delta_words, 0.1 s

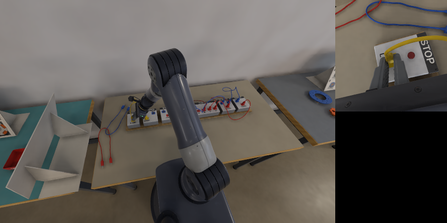R -222 683 444, -60 79 -12, -19 0 98, 12. Base. Head -10 54. Camera 770, 0 81 59, 100 0 0

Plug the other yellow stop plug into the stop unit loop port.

R down 2 tipaway 0 close 12 B500500500 E501500
